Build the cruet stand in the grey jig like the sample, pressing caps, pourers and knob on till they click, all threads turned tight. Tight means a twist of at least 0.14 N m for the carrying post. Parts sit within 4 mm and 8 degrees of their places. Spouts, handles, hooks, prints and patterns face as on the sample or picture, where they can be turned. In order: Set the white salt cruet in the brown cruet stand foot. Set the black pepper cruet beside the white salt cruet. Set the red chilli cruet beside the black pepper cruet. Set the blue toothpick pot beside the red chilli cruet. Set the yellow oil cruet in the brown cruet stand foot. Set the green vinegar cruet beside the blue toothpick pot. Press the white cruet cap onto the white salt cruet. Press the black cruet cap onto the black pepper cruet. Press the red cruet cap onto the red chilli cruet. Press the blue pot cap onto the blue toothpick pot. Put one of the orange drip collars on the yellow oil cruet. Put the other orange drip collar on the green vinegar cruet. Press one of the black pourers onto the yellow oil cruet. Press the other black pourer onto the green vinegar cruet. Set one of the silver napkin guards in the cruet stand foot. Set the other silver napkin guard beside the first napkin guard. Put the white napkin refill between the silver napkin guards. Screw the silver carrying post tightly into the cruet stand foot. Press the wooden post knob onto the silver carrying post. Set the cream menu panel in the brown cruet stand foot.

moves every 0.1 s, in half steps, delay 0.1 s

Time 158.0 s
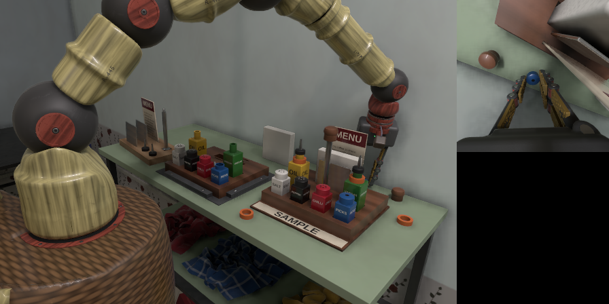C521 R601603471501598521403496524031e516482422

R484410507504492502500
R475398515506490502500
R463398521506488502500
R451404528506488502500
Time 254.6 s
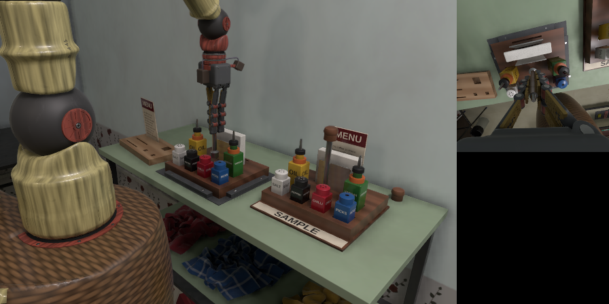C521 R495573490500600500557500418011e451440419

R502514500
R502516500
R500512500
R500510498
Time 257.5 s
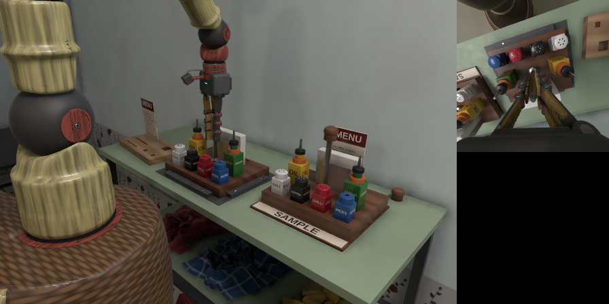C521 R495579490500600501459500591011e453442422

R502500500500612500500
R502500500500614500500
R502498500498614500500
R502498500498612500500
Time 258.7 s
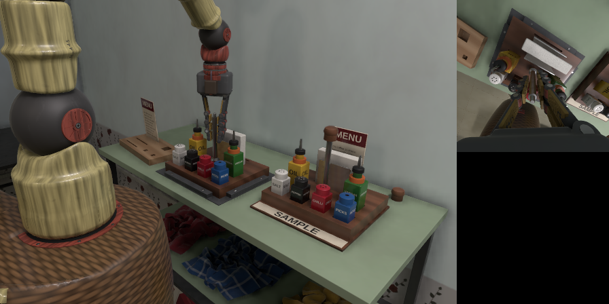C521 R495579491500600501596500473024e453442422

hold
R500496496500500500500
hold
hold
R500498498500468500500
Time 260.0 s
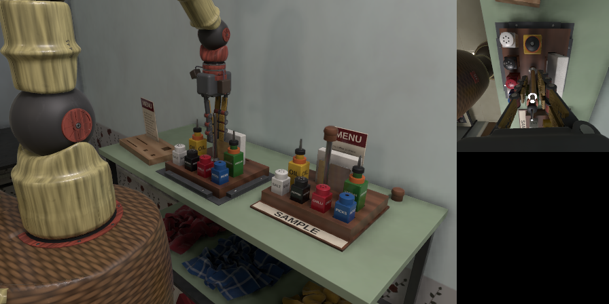C521 R495579491500600500561499579024e453442422

R502496496500394502500
R500496496500394502500
R500498498500394500500
R500498498500394500500
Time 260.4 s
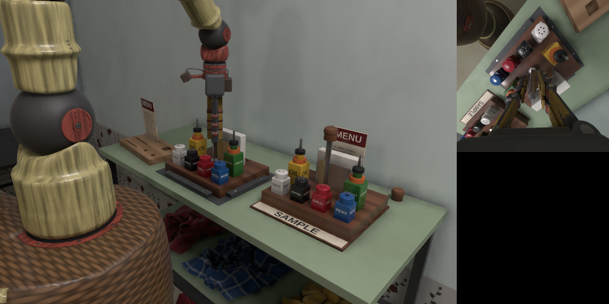C521 R495579491500600500487500599024e453442422

R500498496500394500500
R500496498502394500500
R500496498502394500500
R500496496500396500500
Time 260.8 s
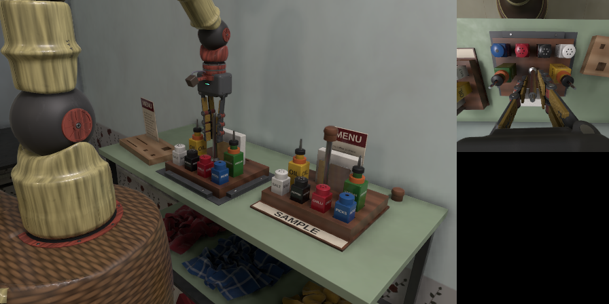C521 R495579491500600501420500560024e453442422

R500498496500396500500
R502498498500394500500
R502498498500394500500
R500496498500394500500
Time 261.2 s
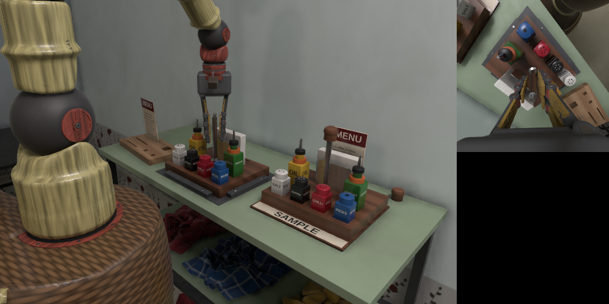C521 R495579491500600501401500487024e453442422

R500496496500394500500
R500496496500394500500
R500498498500394500500
R500498498500394502500
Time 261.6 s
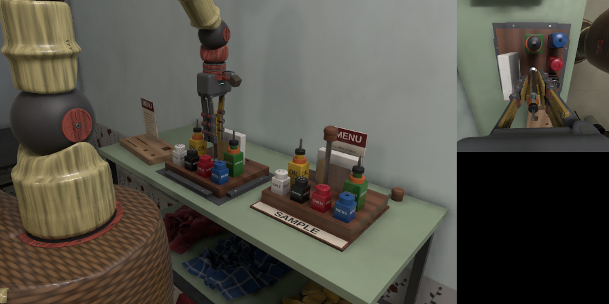C521 R495579491500600500439501421024e453442422

R500498498500394502500
R500496498502394500500
R500496496502396500483
R500496496502406500500
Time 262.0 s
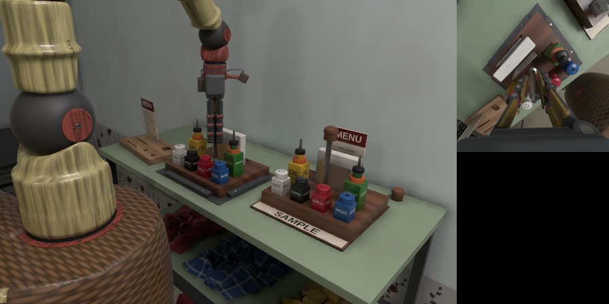C521 R495579491500600500514500401024e453442422

R500498496500420500500
R500498498500452500500
hold
hold
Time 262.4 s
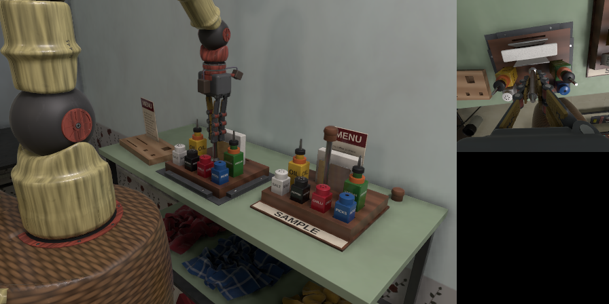C521 R495579491500600500564500423012e453442422

R502496498500500500494
R502496498500500500494
hold
hold
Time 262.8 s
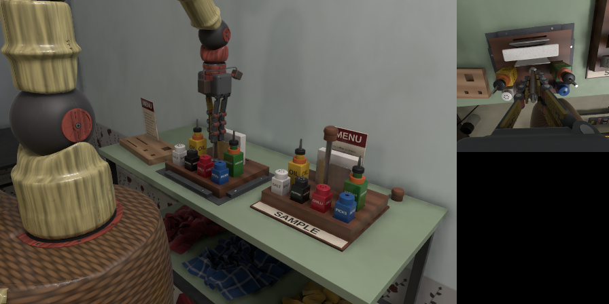C521 R495579491500600500565500424011e453442422

R500496498500506500500
R500496498500534500500
R502496498500564500500
R502496498500586500500
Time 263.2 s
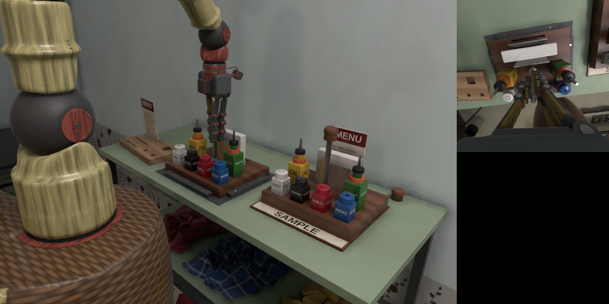C521 R495579491500600500551500414011e453442422

R500496498500600500500
R500496498500606500500
R500496498500606500500
R500496498500606500500
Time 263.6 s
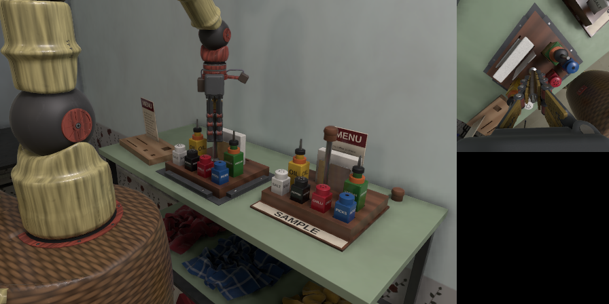C521 R495579491500600501490501400011e453442422

R500496498500606500500
R500496498500606500500
R500496498498606500500
R500496498498606500500
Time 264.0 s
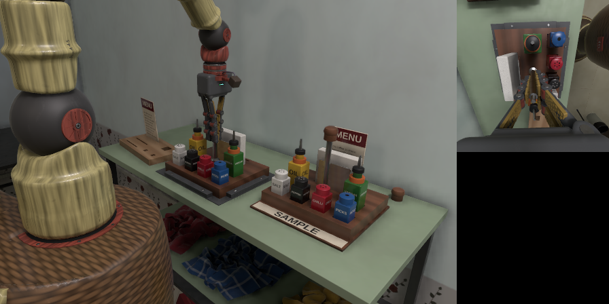C521 R495579490500600501423501437011e453442422

R500496498500606500500
R500496498500606500500
R500496498500606500500
R500496500500606500500
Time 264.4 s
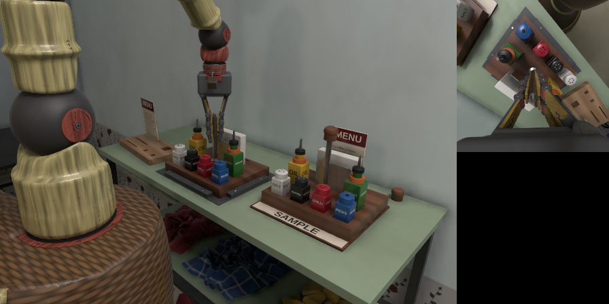C521 R495579490500600500400500510011e453442422

R500496500500606500500
R500496500500606500500
R500496500500606500500
R500496500500606500500
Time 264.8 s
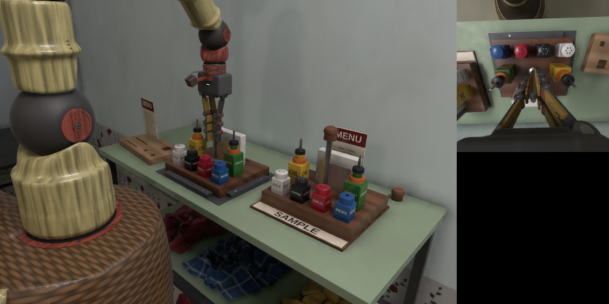C521 R495580490500600500437500577011e453442422

R500496500500606500500
R500496500500606500500
R502496500500606500500
R502496500498606500500
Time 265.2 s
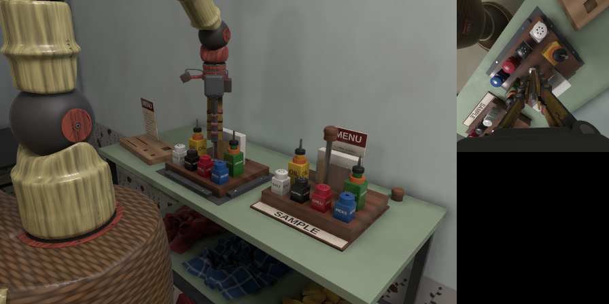C521 R495580490500600501520499598011e453442422

R502494500498606500500
R502494500500606500500
R502494498500606500500
R502494498500606500500
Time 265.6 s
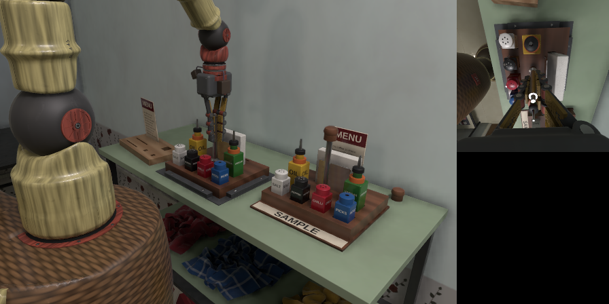C521 R495580490500600501578500563011e453442422

R502494498500604500513
R502494498498596500500
R502494498498580500500
R502494498500548500500
